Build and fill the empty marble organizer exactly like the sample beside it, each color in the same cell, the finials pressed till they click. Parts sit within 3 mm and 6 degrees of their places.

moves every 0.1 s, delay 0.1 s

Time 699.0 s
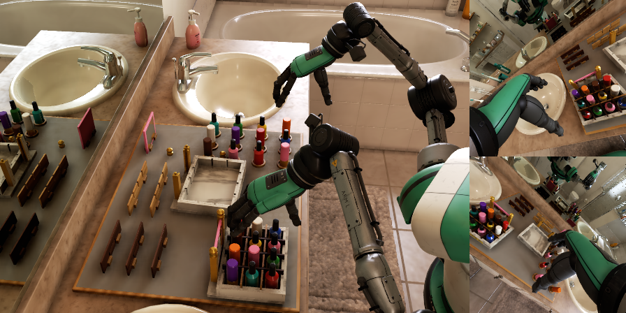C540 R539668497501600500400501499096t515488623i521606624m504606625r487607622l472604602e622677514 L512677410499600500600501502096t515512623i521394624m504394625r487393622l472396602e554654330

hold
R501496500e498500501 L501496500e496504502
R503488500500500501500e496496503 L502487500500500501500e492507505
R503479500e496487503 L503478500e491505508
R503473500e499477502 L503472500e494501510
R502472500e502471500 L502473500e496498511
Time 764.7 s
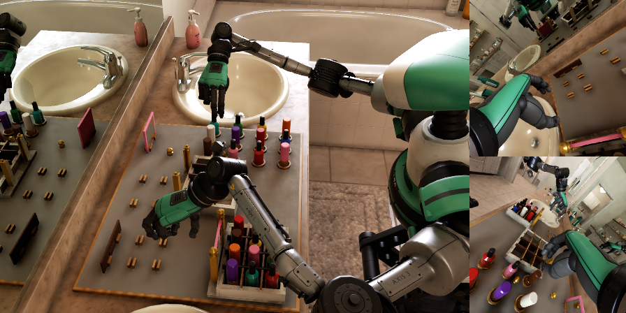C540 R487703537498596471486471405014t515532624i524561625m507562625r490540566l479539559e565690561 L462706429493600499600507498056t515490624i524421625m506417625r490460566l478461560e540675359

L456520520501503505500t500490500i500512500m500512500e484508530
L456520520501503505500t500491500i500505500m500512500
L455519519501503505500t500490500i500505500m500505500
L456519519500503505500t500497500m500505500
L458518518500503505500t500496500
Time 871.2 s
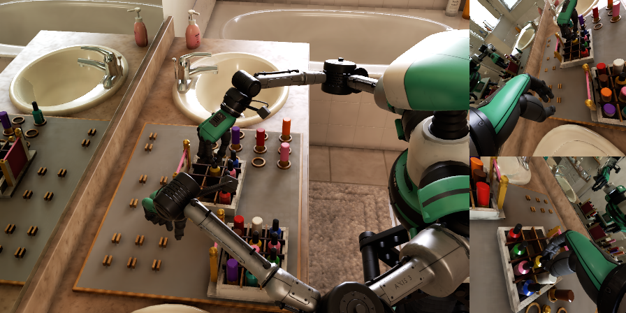C540 R485722507497600498419497442006t515537624i524557625m506559625r490543556l478542551e574693568 L467696422499600500539501408014t515468624i524439625m506439626r490460566l479460559e541677358

R500502500t500508498i499496499m500495498
Rt500503499i500499499m500498499
Rt500499500i500501500m500501500
Rt500499500i500502500m500502500
Rt500498500i500502500m500502500
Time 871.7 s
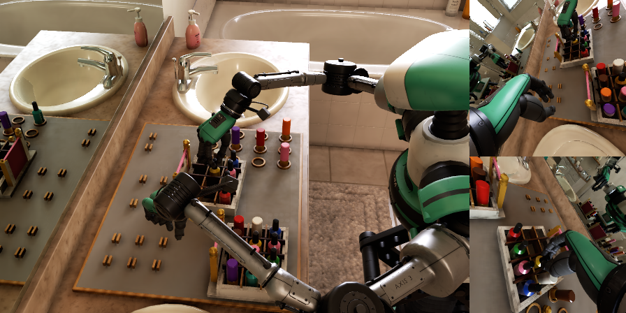C540 R485723507497600498419496442008t515536624i524558625m506560625r490543556l478542551e574694568 L467696422499600500539501408014t515468624i524439625m506439626r490460566l479460559e541677358

Rt500498500i500503500m500503500
Rt500493500i500506500m500506500r500499501l500499501
Rm500504500r500499502
Rr500498506l500499504
Rr500499504
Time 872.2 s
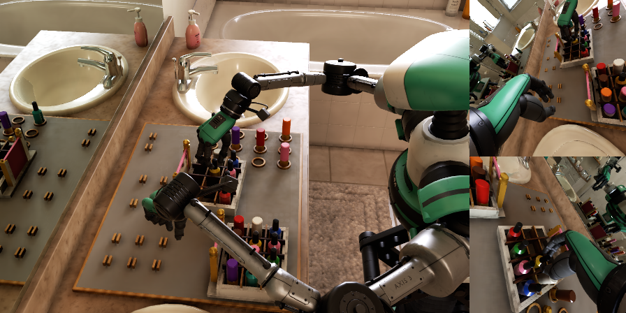C540 R485723507497600498419497442021t514529625i524565625m507566625r490542557l478541552e574694568 L467696422499600500539501408014t515468624i524439625m506439626r490460566l479460559e541677358

Rr500497504l501499506
Rr500498503
Rr500499503l501499504
hold
Rr500500502
R501498500r500501501
R501488500r500501501
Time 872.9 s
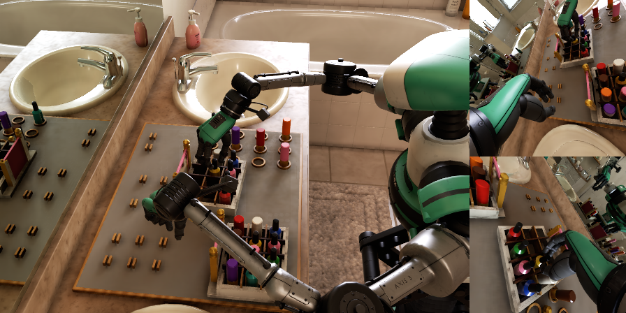C540 R485723507497600498419497442022t514528624i524565625m507566625r490539565l479539559e574694568 L467696422499600500539501408014t515468624i524439625m506439626r490460566l479460559e541677358

R503478501500499500500t501497500i500503500m500503500r500501501
R512477505500493500500t501492500i500508500m500507500
R522482509500486499500
R529489513501483499500
R531493514501482499500
